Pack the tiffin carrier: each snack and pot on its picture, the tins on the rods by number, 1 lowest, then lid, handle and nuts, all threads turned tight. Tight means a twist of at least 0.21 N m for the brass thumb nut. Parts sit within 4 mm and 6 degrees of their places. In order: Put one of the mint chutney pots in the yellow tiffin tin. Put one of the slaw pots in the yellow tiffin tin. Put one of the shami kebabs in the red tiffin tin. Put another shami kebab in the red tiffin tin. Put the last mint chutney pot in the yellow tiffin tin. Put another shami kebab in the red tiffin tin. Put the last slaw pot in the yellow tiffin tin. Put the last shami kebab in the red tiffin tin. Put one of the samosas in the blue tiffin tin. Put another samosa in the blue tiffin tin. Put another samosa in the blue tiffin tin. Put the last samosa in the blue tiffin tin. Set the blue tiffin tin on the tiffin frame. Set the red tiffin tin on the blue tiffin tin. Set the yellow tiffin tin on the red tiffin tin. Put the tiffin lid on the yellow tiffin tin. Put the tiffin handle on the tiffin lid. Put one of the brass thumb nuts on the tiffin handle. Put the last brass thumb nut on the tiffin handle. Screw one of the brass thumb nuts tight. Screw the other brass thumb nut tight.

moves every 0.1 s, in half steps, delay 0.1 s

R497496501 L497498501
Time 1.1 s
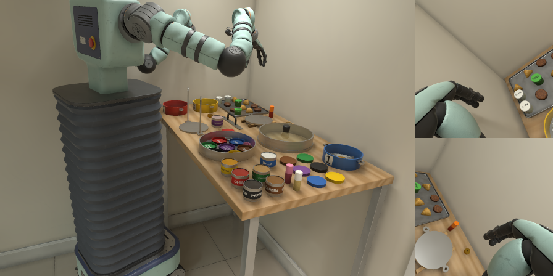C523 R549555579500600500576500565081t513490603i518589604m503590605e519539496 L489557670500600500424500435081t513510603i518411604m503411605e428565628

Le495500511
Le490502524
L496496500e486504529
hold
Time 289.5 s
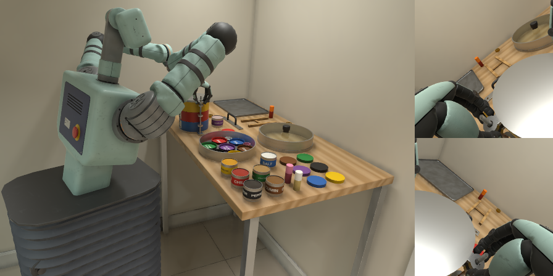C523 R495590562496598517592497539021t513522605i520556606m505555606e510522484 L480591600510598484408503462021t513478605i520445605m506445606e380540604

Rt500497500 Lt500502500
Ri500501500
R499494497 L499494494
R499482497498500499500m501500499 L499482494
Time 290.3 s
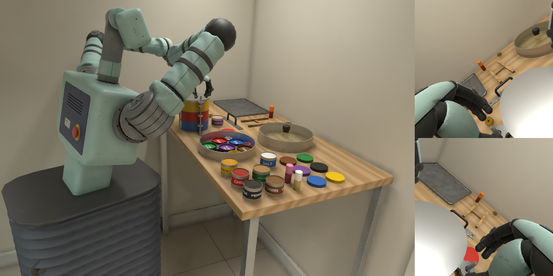C523 R496582562497599516592497539030t513518605i520561606m506560605e509519482 L480582599510598483408503462029t513481605i520440605m506440606e380539603

R549464467494498499500 L560468498506498506500
R565476456491498499500 L584490498505498508500
R577480449489496498500 L595506499506498509500
R579480446488496497500 L597518500508498510500
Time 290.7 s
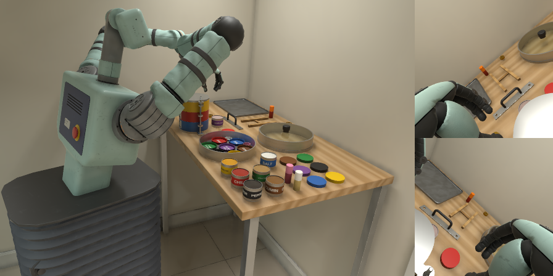C523 R507575554498599511591498541030t513518605i520561606m506560605e513517473 L495577600505599487408499461029t513481605i520440605m506440606e394533602

R577480445489496495500 L593528499509498508500
R572480449490496496500 L580548501508496505500
R563482457490496496500 L570564501507498504500e587528482
R545486469492498497500 L563574502504498505500
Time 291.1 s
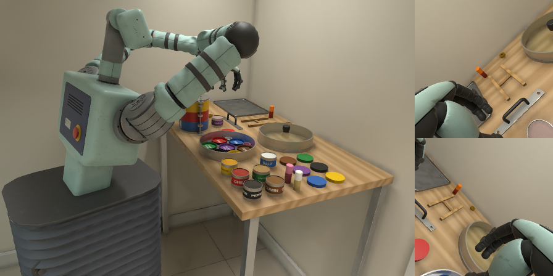C523 R525571543499600503590499544030t513518605i520561606m506560605e521520460 L514586600498600492409495459029t513481605i520440605m506440606e417534598

R527490479 L558576501504498505500
R512494489498500499500 L556576502505498503500
R502496497 L549566500505500503500
L535550501505500503500
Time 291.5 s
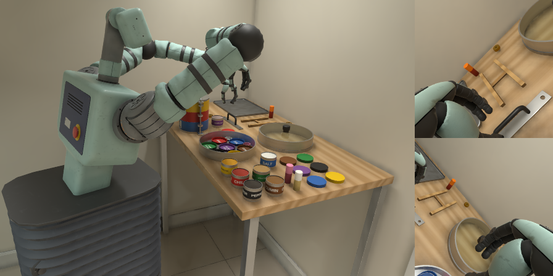C523 R530570539500600500590500544030t513518605i520561606m506560605e523521454 L527603601493600494410491458029t513481605i520440605m506440606e434543594

L522530499
L508512498
L498502499
hold
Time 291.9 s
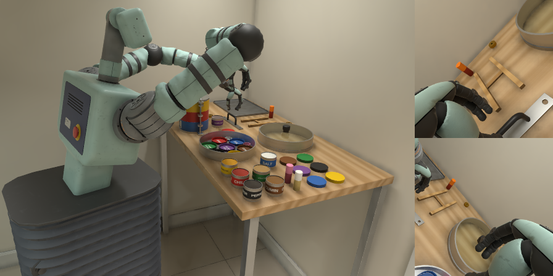C523 R530570539500600500590500544030t513518605i520561606m506560605e523521455 L532609601492600496410491458029t513481605i520440605m506440606e441549591

hold
L498498499
hold
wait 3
L496506500t500497500i500501500m500501500
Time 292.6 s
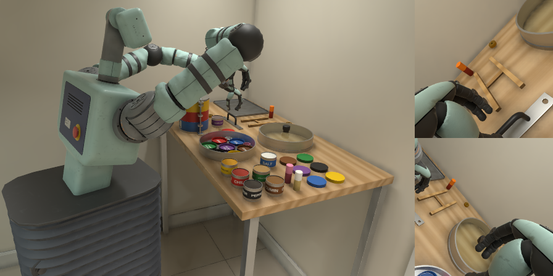C523 R530570539500600500590500544030t513518605i520561606m506560605e523521455 L532609601492600496410491458029t513481605i520440605m506440606e441549591

L494516501t500493499i499503500m500503499
R497496501 L496524502t500497500i500502500m500503500
L497528501t500497500m500502500
L497522498t500495499i500503499m499503499
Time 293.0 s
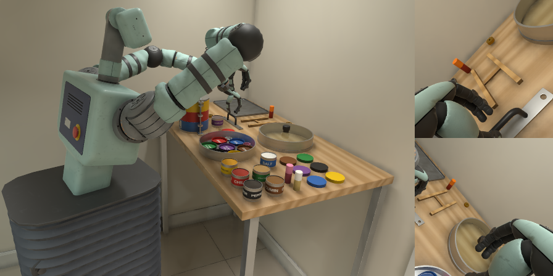C523 R530570539500600500590500544030t513518605i520561606m506560605e523521455 L532613602492600496410491458022t513477604i520442605m506442605e441551592

L497514498t500501500i500501500m500501500
hold
hold
hold
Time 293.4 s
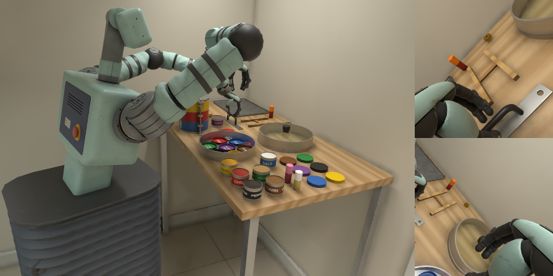C523 R530570539500600500590500544030t513518605i520561606m506560605e523521455 L532617602492600496410491458021t513477604i520443605m506444605e441553592

hold
hold
L494496501
hold
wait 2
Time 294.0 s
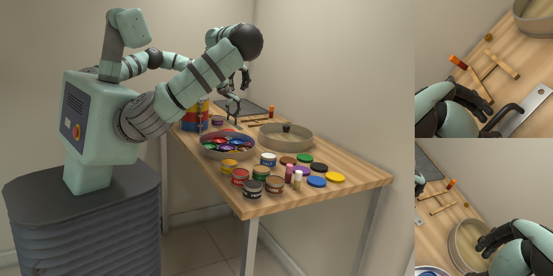C523 R530570539500600500590500544030t513518605i520561606m506560605e523521455 L531616602492600496410491458022t513478604i520443605m506444605e441553592

Lt500496500i500505500m500505500
hold
Lt500496500i500505500m500505500
Lt500496500i500506500m500505500
Lt500496500i500505500m500505500
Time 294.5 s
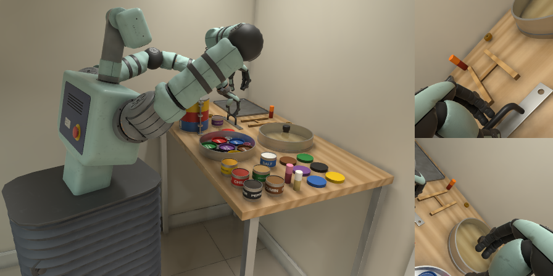C523 R530570539500600500590500544030t513518605i520561606m506560605e523521455 L531617602492600496410491458013t513474604i520448605m506449605e441553592

Lt500496500i500506500m500506500
Lt500496500i500506500m500506500
Lt500499500i500503500m500501500
Lt500494498i499502498m499502498
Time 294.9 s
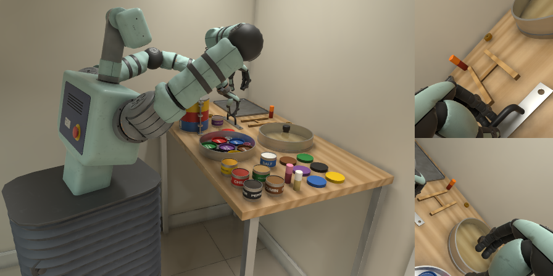C523 R530570539500600500590500544030t513518605i520561606m506560605e523521455 L531616602492600496410491458006t513472605i521454606m506454606e441553592

Lt501490496i498503498m499503497
Lt501489496m499504497
Li499505498m500505498
L497492498
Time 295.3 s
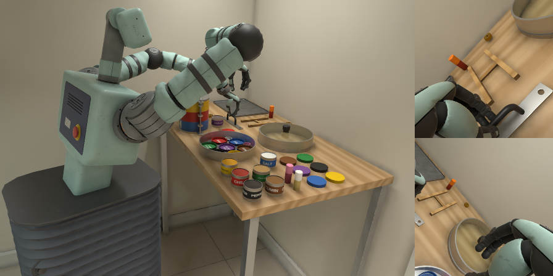C523 R530570540500600500590500544030t513518605i520561606m506560605e523521455 L531617602492600496410491458005t513470604i520453606m505453605e441553592

L497482498i499506498e506494494
L493468496
L486454491
L475440487
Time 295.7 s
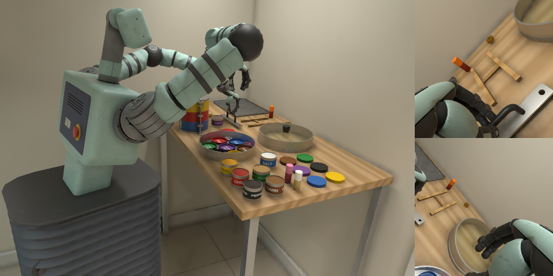C523 R530570539500600500590500544030t513518605i520561606m506560605e523521455 L530612602492600496410491458004t513470604i520453605m506453606e440550592

L461430483
L454424478
L451422476
L451420476e458450499
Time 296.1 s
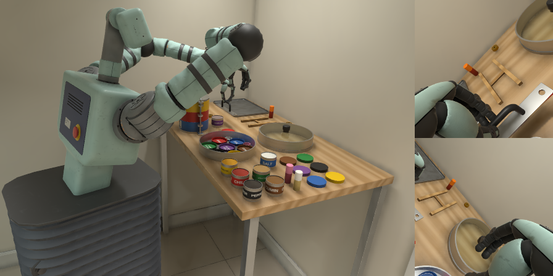C523 R530570539500600500590500544030t513518605i520561606m506560605e523521455 L522597598493600496410492458004t513470604i520453605m506453606e432540594

L451420476501502503500
L451422476
L451424476
L451432476
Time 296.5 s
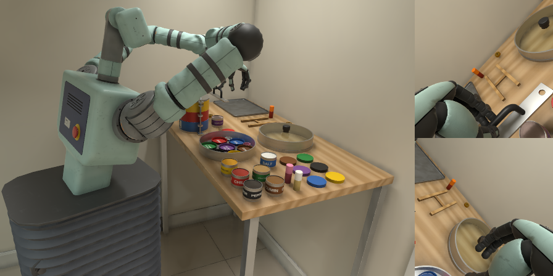C523 R530570539500600500590500544030t513518605i520561606m506560605e523521455 L512581593492600497409492459004t513470604i520453605m506453606e421530594

L448446474499502502500
L440458472
L430468468500502500500
L431480466e445486501
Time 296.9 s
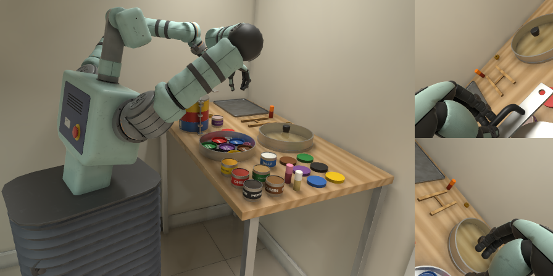C523 R530570540500600500590500544030t513518605i520561606m506560605e523521455 L500570587493600497409492460004t513470604i520453605m506453606e410523594

L438492471499502502500e455490500
R499498497 L454502478
L472508485
L485508490
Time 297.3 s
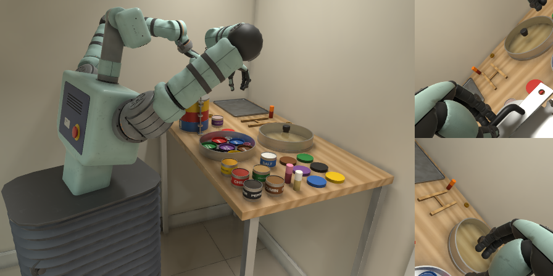C523 R530570539501600500590500544030t513518605i520561606m506560605e523521455 L488570582493600497408492461004t513470604i520453605m506453606e398521594

hold
hold
hold
L501506498501500503500
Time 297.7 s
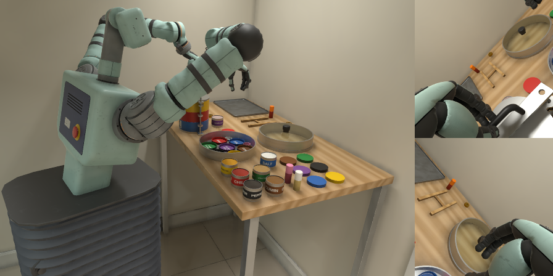C523 R530570539500600500590500544030t513518605i520561606m506560605e523521455 L487571581492600496408491461004t513470604i520453605m506453606e397522595

L503514499500500504500
L501516498
L499514497
L499518497
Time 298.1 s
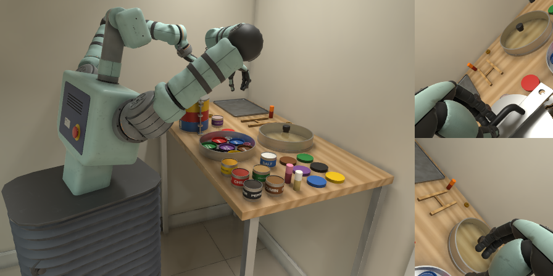C523 R530570539500600500590500544030t513518605i520561606m506560605e523521455 L488574581490599496409489461004t513470604i520453605m506453606e399522595

L498522499
L497520498
L498514499i499505498m499506497
L499506497
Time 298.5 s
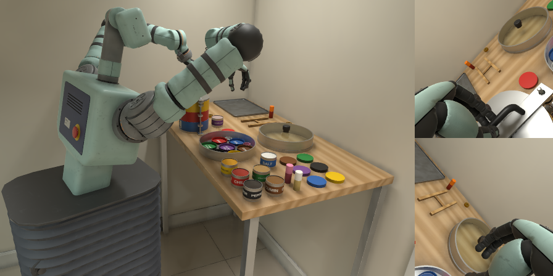C523 R530570539501600500590500544030t513518605i520561606m506560605e523521455 L488579581490599496409489461004t513470604i520453605m506453606e399524596

hold
hold
hold
Lt500496499i500502499m500503499
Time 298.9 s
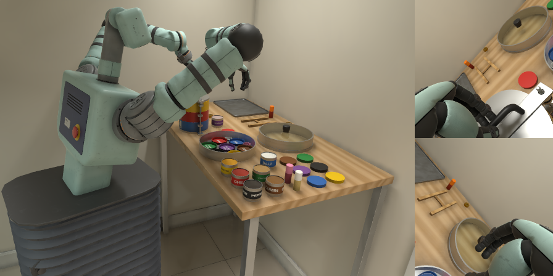C523 R530570539501600500590500544030t513518605i520561606m506560605e523521455 L488580581490599496409489461004t513470604i520453605m505453605e400524596

Lt499500500i500500501m500501500
Lt500501500i500499500m500499500
Lt500501500i500498500m500498500
Lt500502499i500498499m500497499
Lt500503500i500497500m500497500
Lt500509500i500490500m500490500
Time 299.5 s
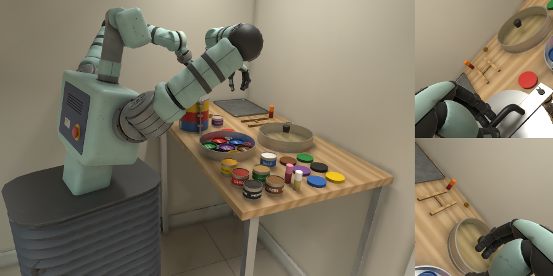C523 R530570539500600500590500544030t513518605i520561606m506560605e523521455 L488580581490599496409489461009t512473604i520451605m506451605e400524596

Lt500513500i500485500m500486500
Lm500487500
Lt500506500
hold
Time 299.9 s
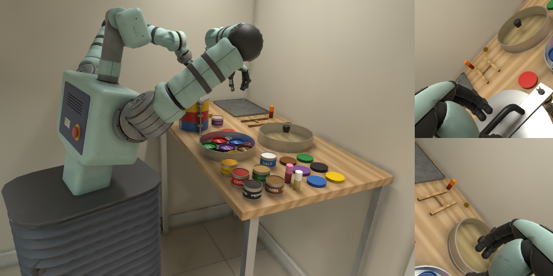C523 R530570539500600500590500544030t513518605i520561606m506560605e523521455 L488580581490599496409489461033t512484604i520438605m506438605e400524596

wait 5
L498496499
L498494499
L499484497
L499470497501502498500
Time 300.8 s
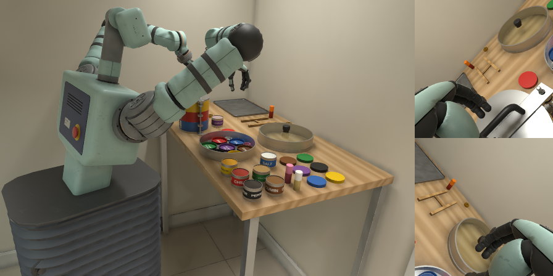C523 R530570539500600500590500544030t513518605i520561606m506560605e523521455 L488579581490599496409489461038t512486604i520436605m506435605e400524596

L501460503501506498500
L504456512501512498500
L511464524501520498500
L517478537501528498500
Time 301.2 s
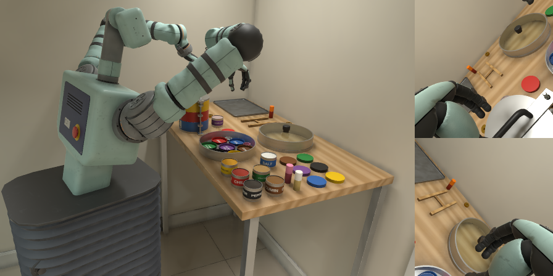C523 R530570539501600500590500544030t513518605i520561606m506560605e523521455 L488572583491600497407491465038t512486604i520436605m506435605e398523596

L519488545500534496500
L520492548500536496500
L520500548500536496500
L519512545500536496500
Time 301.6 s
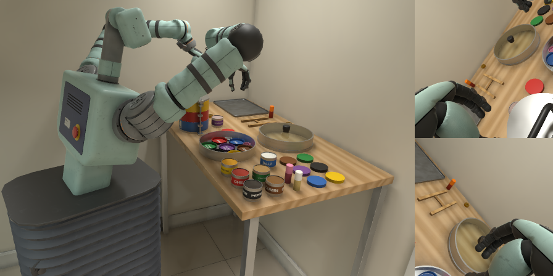C523 R530570540501600500590500544030t513518605i520561606m506560605e523521455 L493569592493600499401493489038t512486604i520436605m506435605e400529599

L521532546500536496500
L521560546500538496500e530550519
L521580546500538496500e533556519
L519590545500534496500
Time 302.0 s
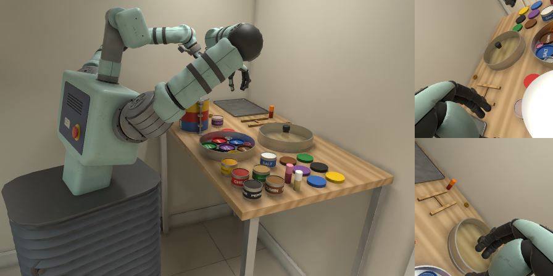C523 R530570539501600500590499544030t513518605i520561606m506560605e523521455 L498577603495600500402495517038t512486604i520436605m506435605e404538604

L518594542500532496500
L517596541500534496500
L518592539500532496500
L519588538499530497500e560594495
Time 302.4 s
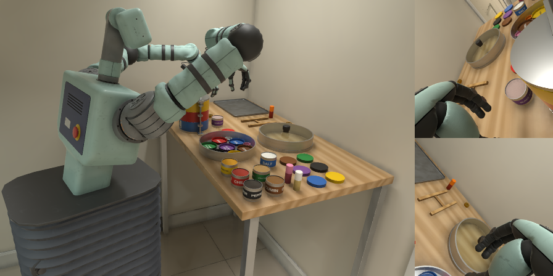C523 R530570540501600500590499544030t513518605i520561606m506560605e523521455 L502598613498600500410498543038t512486604i520436605m506435605e412553607

L514572530499526497500e556590490
L508552521501518498500e543564484
L504526509e529536488
L500506500503502499500
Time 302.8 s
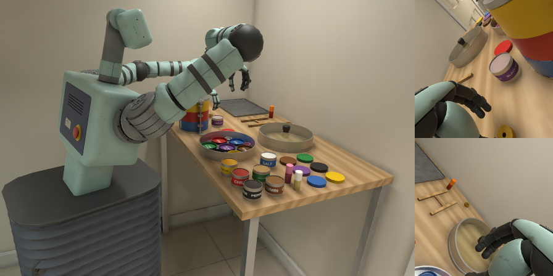C523 R530570540500600500590500544030t513518605i520561606m506560605e523521455 L506615621500600499419500559038t512486604i520436605m506435605e422570606

L497498498
L498496496500500500500
hold
hold
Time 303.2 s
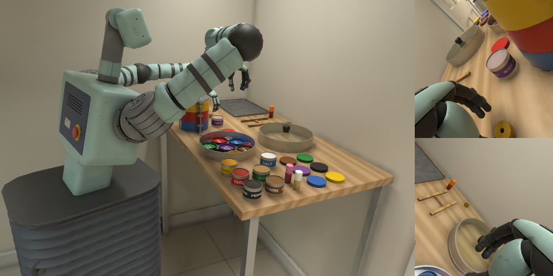C523 R530570539501600500590499544030t513518605i520561606m506560605e523521455 L506616621500600500420500560038t512486604i520436605m506435605e423572605

hold
hold
L498494496
hold
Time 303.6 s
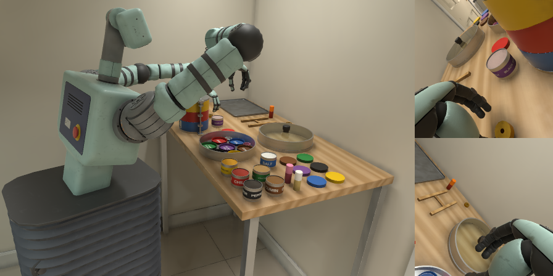C523 R530570539501600500590500544030t513518605i520561606m506560605e523521455 L506616621500600500420500560038t512486604i520436605m506435605e423572605

L499496497
hold
hold
L498514496
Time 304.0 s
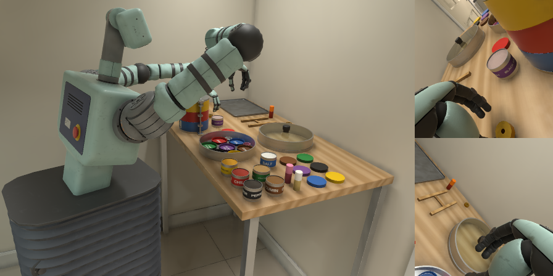C523 R530570539501600500590500544030t513518605i520561606m506560605e523521455 L506616621500600500420500560038t512486604i520436605m506435605e424572605

L495532497e508532495
L497534498e508534495
L497528498
L497514498
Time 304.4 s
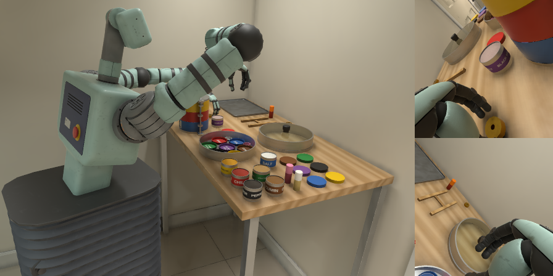C523 R530570539500600500590500544030t513518605i520561606m506560605e523521455 L506623621500600500420500560038t512486604i520436605m506435605e424576605

L499500497
L498496496
hold
hold
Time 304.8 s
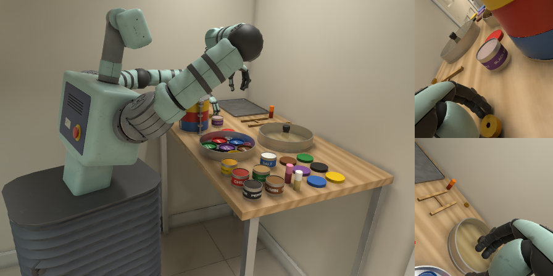C523 R530570539501600500590500544030t513518605i520561606m506560605e523521455 L506624621500600500420500560038t512486604i520436605m506435605e423578605

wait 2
Lt500495500i500505500m500505500
hold
Lt500495500i500505500m500506500
Lt500496500i500505500m500506500
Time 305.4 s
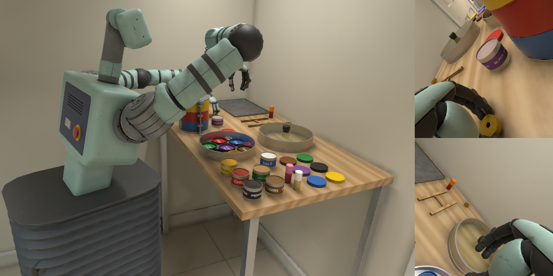C523 R530570539501600500590500544030t513518605i520561606m506560605e523521455 L506624621500600500420500560031t512483604i520439605m506439606e423578605

Lt500497500i500505500m500506500
Lt500497500i500505500m500506500
Lt500501500i500505500m500500499
Li500506500
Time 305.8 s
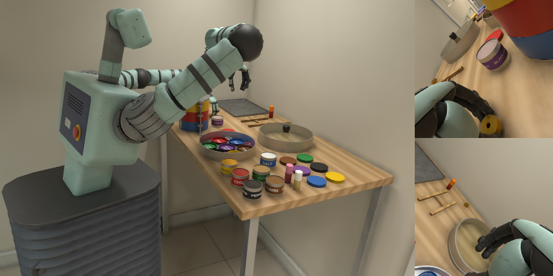C523 R530570539501600500590500544030t513518605i520561606m506560605e523521455 L506624621500600500420500560023t512481605i520445606m506444606e423578605

Lt501496500i500501500m500503499
Lt501491498i499502499m499506499
Li499500499
Lt501494499m500503499
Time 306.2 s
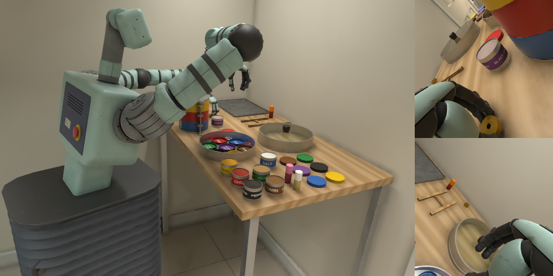C523 R530570539501600500590500544030t513518605i520561606m506560605e523521455 L506624621500600500420500560022t513480604i520446606m505445605e423578605

L498488496500498500500t500494499i500502499m500504499
L496470495500496500500i500503499
L488450490500488500500
L478434479500476500500t500493499
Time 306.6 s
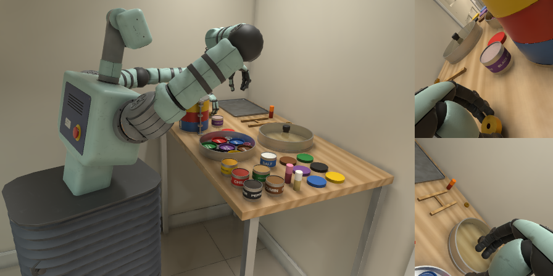C523 R530570540500600500590500544030t513518605i520561606m506560605e523521455 L506622621500600500419500559022t513480604i520446605m505445606e422576606

L469424471500468500500
L465420469500464500500t500492498m500505498
L465420469500464500500t500491498i499503499
L467418470498464499500e450440501
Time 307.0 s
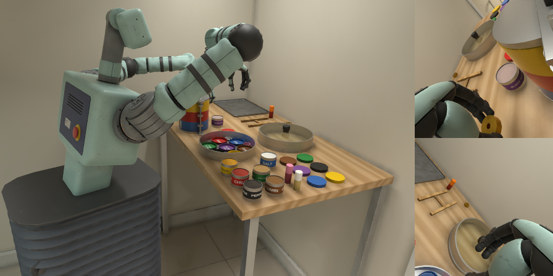C523 R530570539501600500590500544030t513518605i520561606m506560605e523521455 L500607616500600501408500539022t513480604i520446605m505445606e408567610

L467420470497462501500e457442497
L467420470499462502500e464448494
L467420470500464500500
L467420470500464500500
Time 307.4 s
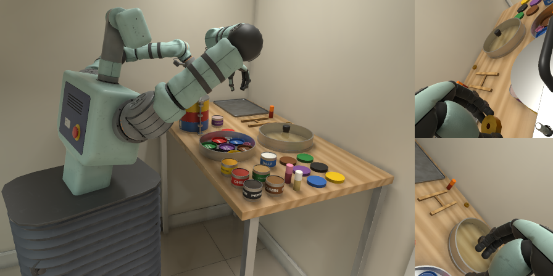C523 R530570539500600500590500544030t513518605i520561606m506560605e523521455 L492587609500600501400500508022t513480604i520446605m505445606e397554610

L467434470499464502500
L467460470497464501500
L469484471498464499500
L470500472500466500500
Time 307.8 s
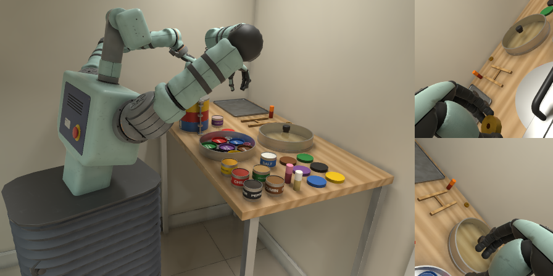C523 R530570539500600500590500544030t513518605i520561606m506560605e523521455 L484576603501600500402501480022t513480604i520446605m505445606e390545607

L475510475499472502500
L483518482499480502500
L490514489500488500500
Lt499492499
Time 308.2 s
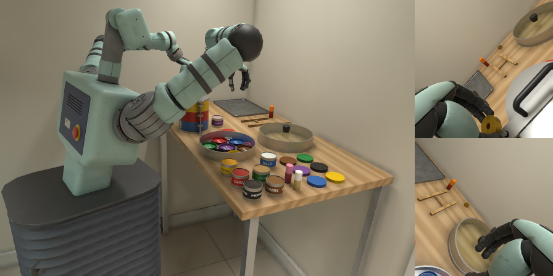C523 R530570539500600500590500544030t513518605i520561606m506560605e523521455 L480579599500600500408500462022t513480604i520446605m505445606e386543606

hold
hold
hold
hold
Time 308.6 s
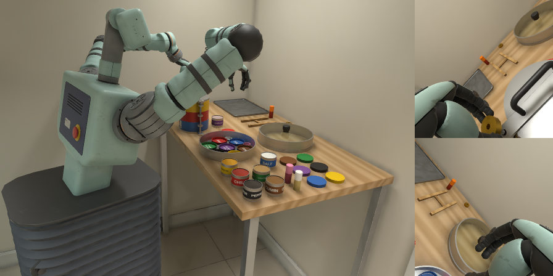C523 R530570540501600500590500544030t513518605i520561606m506560605e523521455 L480580598500600500408500461022t512480605i520446605m505445605e386543606

hold
L498498499
hold
L499498497
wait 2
L501496498503500502500
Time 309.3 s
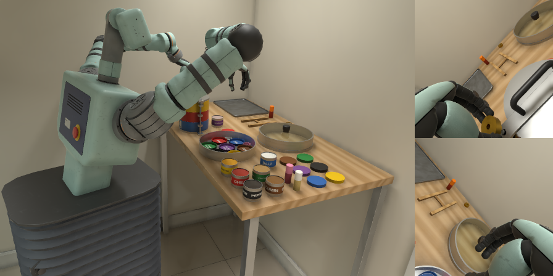C523 R530570540501600500590500544030t513518605i520561606m506560605e523521455 L480580599500600500408500461022t512480605i520446605m505445605e386544606

L501498498507500504500
L502498497508498505500
L502500497510498506500t500491498i500502500m500506498
L502500497508500505500
